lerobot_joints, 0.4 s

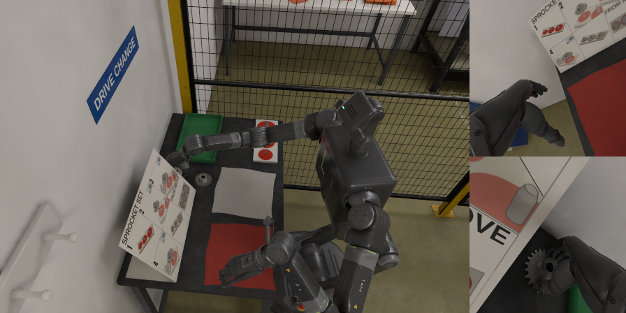R joints 57 21 -34 62 22 -72 32, 677 -262 869, 0 1 -100, 97 -24 0, 60, tips 15 10 124, 21 85 126, 4 85 125, -12 85 122, -27 87 109. L joints 41 54 -14 126 55 -102 38, 429 302 1029, 0 0 -100, -100 0 0, 96, tips 15 12 123, 21 -106 124, 4 -106 125, -13 -107 122, -28 -104 102. Torso joints 294. Base. Camera 499 726 2073, -7 -66 -75, -100 9 1
{"right_j1.pos": 56.8, "right_j2.pos": 21.5, "right_j3.pos": -34.5, "right_j4.pos": 62.3, "right_j5.pos": 21.9, "right_j6.pos": -71.8, "right_j7.pos": 32.4, "right_grip.pos": 63, "right_thumb_x.pos": 15.1, "right_thumb_y.pos": 9.5, "right_thumb_z.pos": 124.4, "right_index_x.pos": 20.9, "right_index_y.pos": 84.7, "right_index_z.pos": 125.6, "right_middle_x.pos": 4.1, "right_middle_y.pos": 84.6, "right_middle_z.pos": 125.3, "right_ring_x.pos": -12.4, "right_ring_y.pos": 85.0, "right_ring_z.pos": 121.7, "right_little_x.pos": -27.4, "right_little_y.pos": 86.9, "right_little_z.pos": 109.3, "left_j1.pos": 41.5, "left_j2.pos": 54.3, "left_j3.pos": -14.3, "left_j4.pos": 126.4, "left_j5.pos": 54.6, "left_j6.pos": -102.4, "left_j7.pos": 37.8, "left_grip.pos": 100, "left_thumb_x.pos": 15.0, "left_thumb_y.pos": 12.0, "left_thumb_z.pos": 123.1, "left_index_x.pos": 21.1, "left_index_y.pos": -105.7, "left_index_z.pos": 124.2, "left_middle_x.pos": 4.0, "left_middle_y.pos": -106.2, "left_middle_z.pos": 125.3, "left_ring_x.pos": -12.6, "left_ring_y.pos": -106.9, "left_ring_z.pos": 121.5, "left_little_x.pos": -28.2, "left_little_y.pos": -104.4, "left_little_z.pos": 102.2, "t1.pos": 294.0, "forward.pos": 0.0, "left.pos": 0.0, "turn_left.pos": 0.0}

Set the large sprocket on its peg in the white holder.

{"right_j1.pos": 56.8, "right_j2.pos": 21.1, "right_j3.pos": -34.8, "right_j4.pos": 61.2, "right_j5.pos": 21.4, "right_j6.pos": -71.1, "right_j7.pos": 32.3, "right_grip.pos": 63, "right_thumb_x.pos": 15.2, "right_thumb_y.pos": 9.2, "right_thumb_z.pos": 124.4, "right_index_x.pos": 21.0, "right_index_y.pos": 84.9, "right_index_z.pos": 125.6, "right_middle_x.pos": 4.1, "right_middle_y.pos": 84.5, "right_middle_z.pos": 125.4, "right_ring_x.pos": -12.4, "right_ring_y.pos": 84.5, "right_ring_z.pos": 121.7, "right_little_x.pos": -27.9, "right_little_y.pos": 87.6, "right_little_z.pos": 109.6, "left_j1.pos": 41.6, "left_j2.pos": 54.2, "left_j3.pos": -14.5, "left_j4.pos": 126.2, "left_j5.pos": 54.5, "left_j6.pos": -102.4, "left_j7.pos": 37.8, "left_grip.pos": 100, "left_thumb_x.pos": 15.0, "left_thumb_y.pos": 12.0, "left_thumb_z.pos": 123.1, "left_index_x.pos": 21.1, "left_index_y.pos": -105.7, "left_index_z.pos": 124.2, "left_middle_x.pos": 3.9, "left_middle_y.pos": -106.2, "left_middle_z.pos": 125.3, "left_ring_x.pos": -12.6, "left_ring_y.pos": -106.9, "left_ring_z.pos": 121.5, "left_little_x.pos": -28.2, "left_little_y.pos": -104.4, "left_little_z.pos": 102.2, "t1.pos": 293.9, "forward.pos": -0.1, "left.pos": -0.2, "turn_left.pos": 0.0}
